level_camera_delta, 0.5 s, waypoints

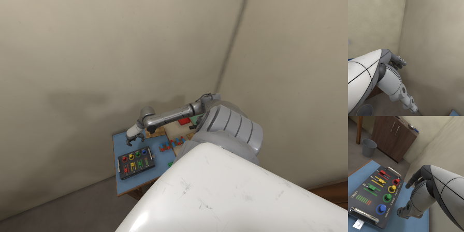R -238 664 375, -2 100 -1, -93 -2 -38, 38, tips 12 13 134, 16 88 135, 7 47 80, -11 44 71. L -416 67 -308, -13 67 73, 99 11 7, 104, tips 9 10 133, 25 -112 135, 7 -113 135, -11 -113 131. Base. Head -58 47. Camera 823, 0 74 68, 100 0 0

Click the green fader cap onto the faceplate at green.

done
